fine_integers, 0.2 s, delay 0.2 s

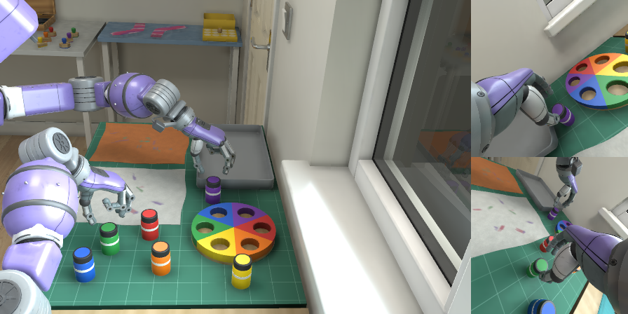R 436 -52 101, 0 0 -100, 88 48 0, 47, tips 15 16 124, 23 78 125, 6 78 125, -10 40 66. L 686 123 101, 14 -3 -99, -97 21 -15, 47, tips 15 -16 124, 24 -78 125, 7 -78 125, -10 -40 66. Base. Camera 559 -883 722, 15 85 -50, 99 -15 5
43606,-5212,10109,-16070,-26994,61,4710,1496,1580,12428,2348,7766,12515,595,7814,12524,-1020,4003,6602,68578,12280,10106,-19161,23664,-1745,4670,1508,-1617,12432,2376,-7786,12517,656,-7788,12523,-984,-3981,6620,0,0,0

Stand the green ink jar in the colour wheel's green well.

43600,-5218,8429,-16084,-26984,36,4504,1496,1779,12429,2348,7566,12515,595,7615,12524,-1019,4001,6538,68560,12304,10140,-19149,23627,-1769,4680,1521,-1589,12434,2370,-7732,12516,680,-7801,12537,-985,-3971,6618,1,-1,0
